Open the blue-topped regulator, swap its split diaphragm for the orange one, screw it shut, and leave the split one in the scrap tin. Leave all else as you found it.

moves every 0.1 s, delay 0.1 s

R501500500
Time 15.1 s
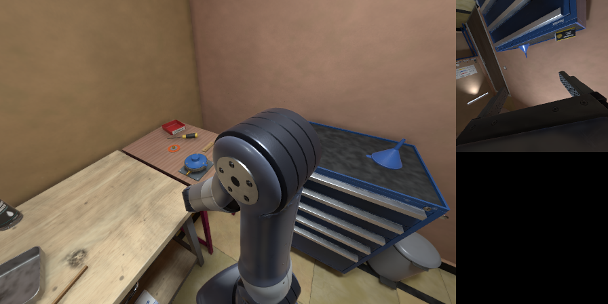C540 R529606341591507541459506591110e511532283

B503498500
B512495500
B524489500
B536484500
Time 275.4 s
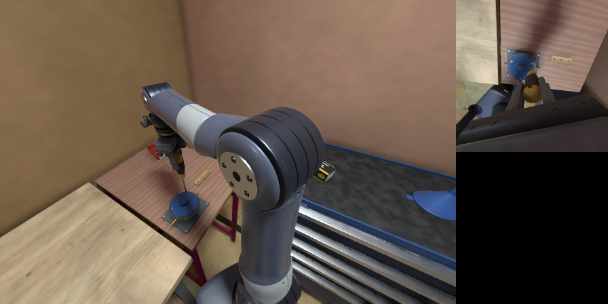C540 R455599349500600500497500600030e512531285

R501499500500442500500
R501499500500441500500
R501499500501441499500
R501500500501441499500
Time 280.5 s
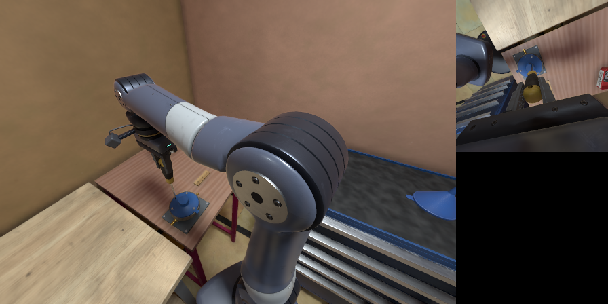C540 R450591335500600500411500546030e515530279

R498505493501444499500
R498506495501444499500
R499506497500449500500
R500504499500467500500
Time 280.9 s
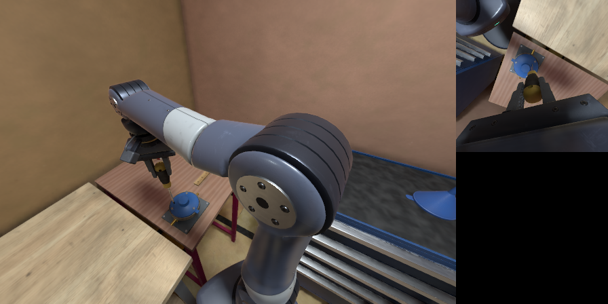C540 R449593332500600500406500465030e515530278

R501501500500488500500
hold
R501499500500500500500
hold
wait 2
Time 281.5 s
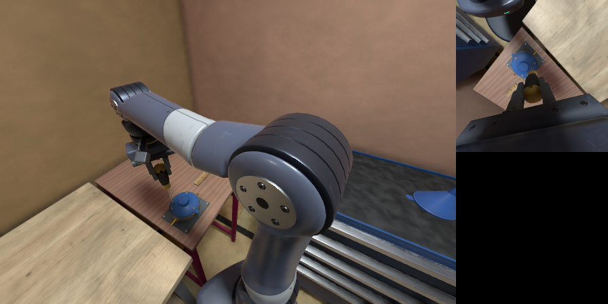C540 R448594332500600500415500447030e515530278

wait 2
R496503499
R492507497
R494507498
R498506499
R500506500
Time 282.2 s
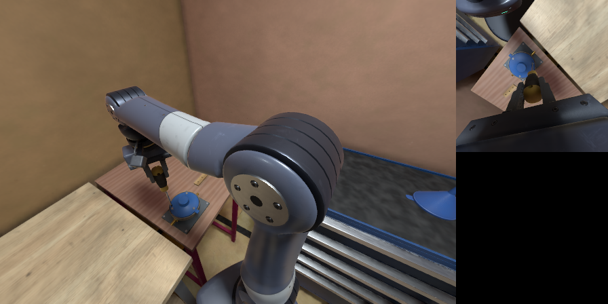C540 R446596331500600500415500448030e514530279

R501507500
R501507500
R501505500500504500500
R502503500499524500500
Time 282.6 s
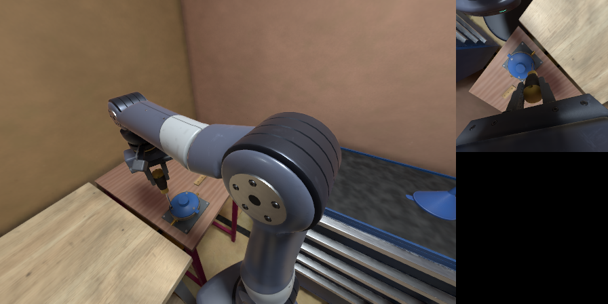C540 R446599331500600500415500448030e514530279

R501504500499545500500
R501504499499556500500
R501503499499558500500
R501503499499558501500
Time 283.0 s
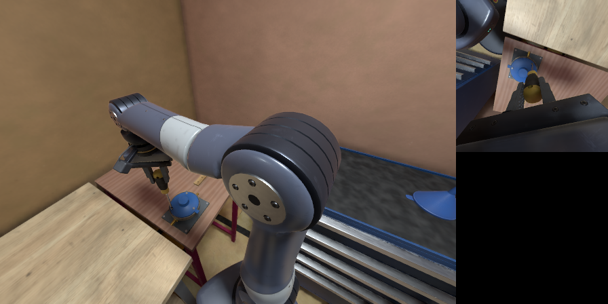C540 R446599331500600500400500501030e514530279

R501503499499558501500
R500503499499558500500
R500503500499558500500
R501503500499559501500
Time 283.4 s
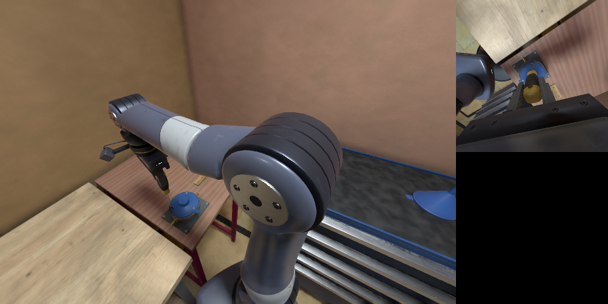C540 R446599331500600501436499577030e514530279

R501503500499559501500
R500503500499558501500
R500503500499559501500
R500503500499559501500
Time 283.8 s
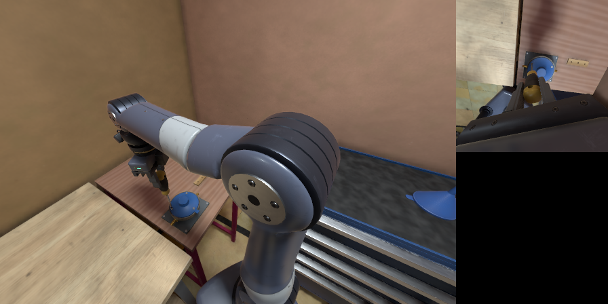C540 R445599331500600500518500598030e513530280

R500503500499559501500
R501503500500558501500
R501503500500559501500
R501503501499558501500
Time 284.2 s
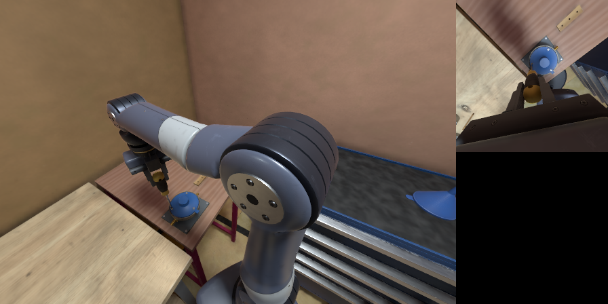C540 R445599331500600500587499549030e513530280

R501503501499559501500
R501503501500558501500
R501503500500558501500
R501503501500558501500
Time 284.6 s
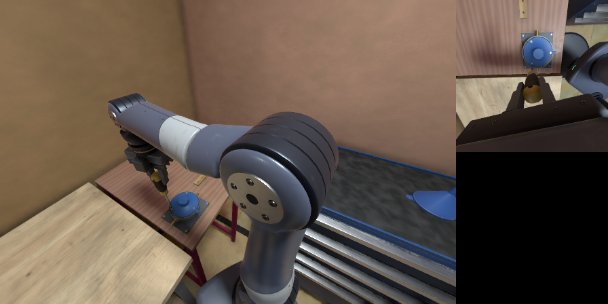C540 R445599331500600500594500465030e513530280

R501503501500559501500
R501503501500558501500
R501503500500555500500
R501503500500534500500
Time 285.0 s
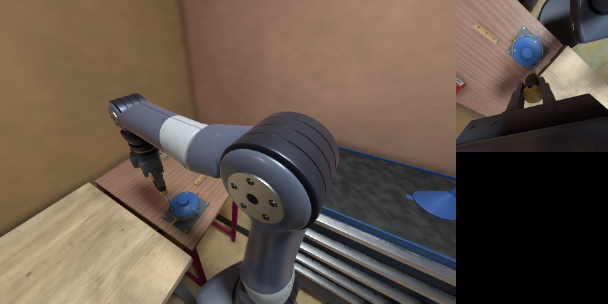C540 R445599331500600500534500406030e513530280

R501503500500513500500
hold
hold
R501499500
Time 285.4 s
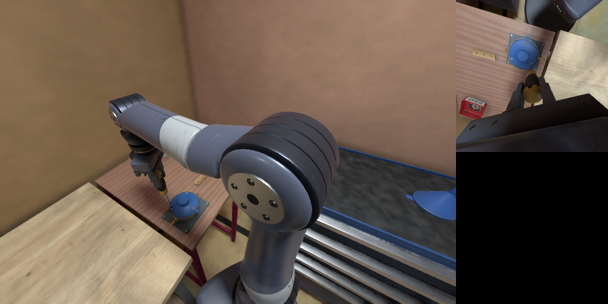C540 R445599331500600500504500400030e513530280

R501495500500496500500
R501494500500475500500
R501497500500453499500
R501499500500444499500
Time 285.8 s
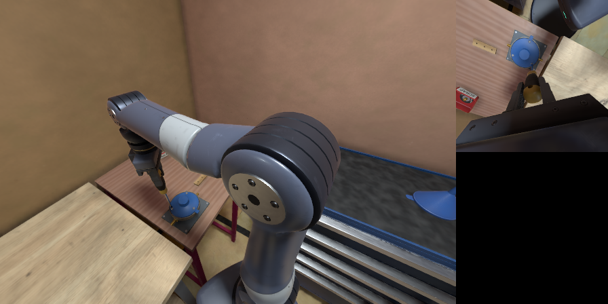C540 R446598331500600500530500404030e514530279

R500499500500443499500
R501499500500442500500
R501500500500441500500
R501500500500441499500
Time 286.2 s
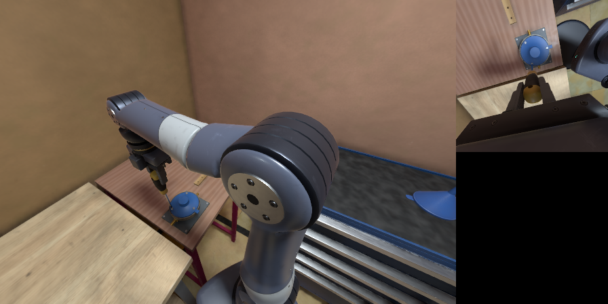C540 R446598331500600500591500460030e513530280

R500499499500440499500
R501499499500441499500
R501499500500441500500
R501500500500442500500
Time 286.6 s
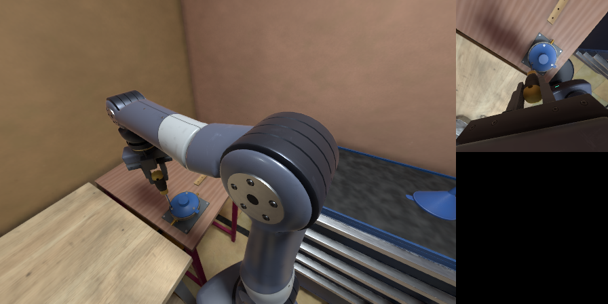C540 R445598331500600500589500546030e513530280

R502500500501441499500
R502500499501442499500
R501499499500443499500
R501499500500442499500
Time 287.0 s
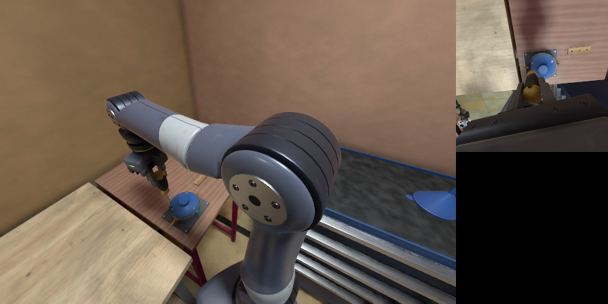C540 R446598331500600500522500598030e514530279

R501500501500440499500
R502500501500441500500
R502499500500442500500
R502499500500441499500
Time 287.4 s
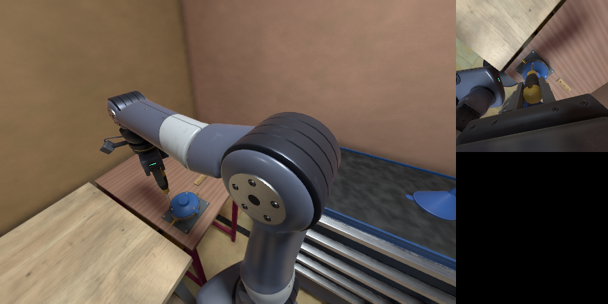C540 R446598331500600500438500579030e514530279

R501500500501441499500
R501500500500441500500
R501500500500445500500
R501503501500465500500
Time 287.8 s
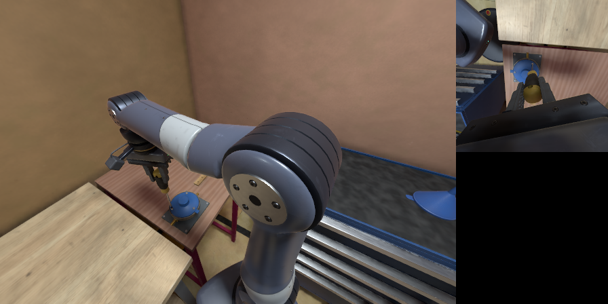C540 R446598331500600500400500504030e514530279

R501507500500491500500
R501506500500522500500
R501503499500546500500
R501503499499558500500
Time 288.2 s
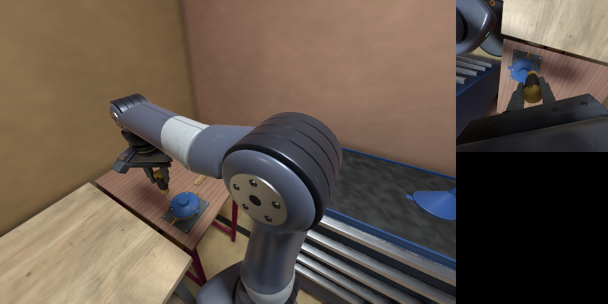C540 R446600331499600500400499507030e514530279

R501503499499559500500
R501503500499560501500
R500503500499560501500
R500503500499559501500
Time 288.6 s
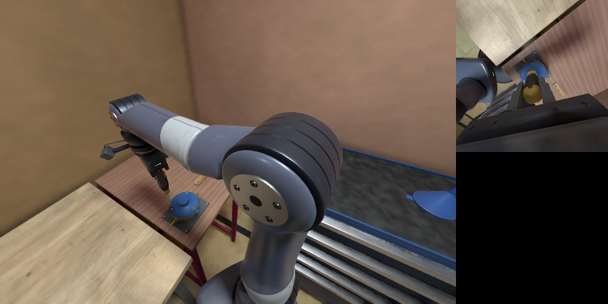C540 R446600331500600501441499581030e514530279

R500503500499560501500
R500503500499560501500
R500503500499559501500
R500503500499560501500
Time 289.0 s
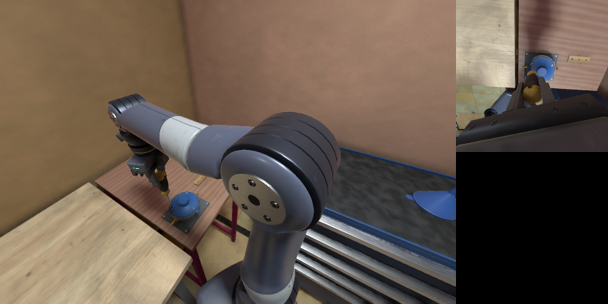C540 R445600331500600500525500597030e513530279

R500503500499561501500
R500503500499561501500
R501503500500559501500
R501503501500559501500
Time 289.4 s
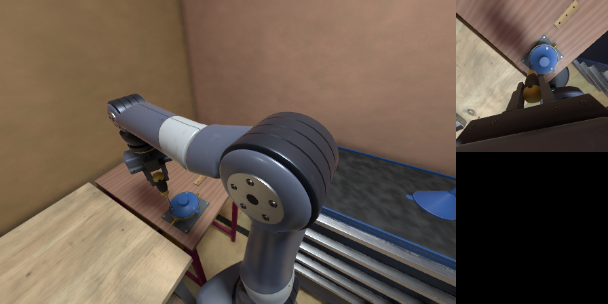C540 R445600331500600500591500541030e513530280

R501503501499559501500
R501503501499560501500
R501503500500559501500
R501503500500559501500
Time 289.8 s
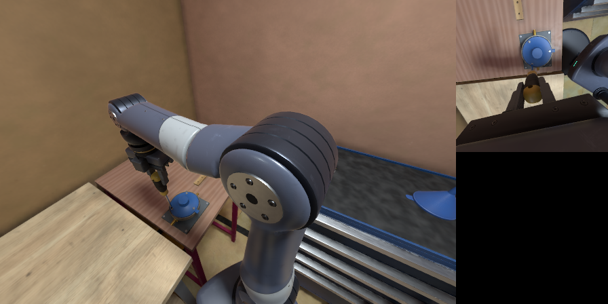C540 R445600331500600500590500457030e513530280

R501503501500560501500
R501503501500559501500
R501503501500556501500
R501503500500536500500
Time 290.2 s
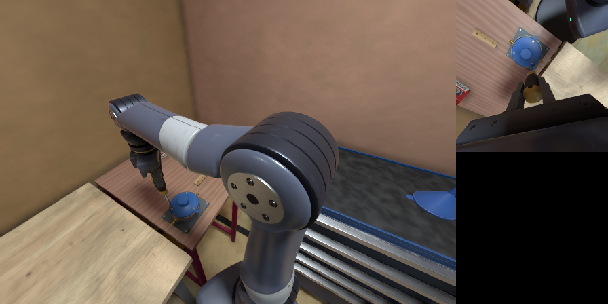C540 R445600331500600500525500403030e513530280

hold
hold
R501503501500501500500
hold
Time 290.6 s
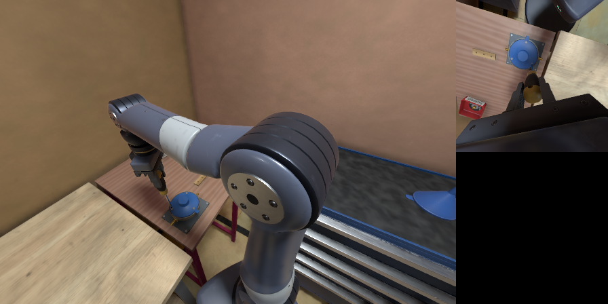C540 R445600331500600500504500400030e513530280

R501499500
R501495500500496500500
R501495500500476500500
R501497500500454499500
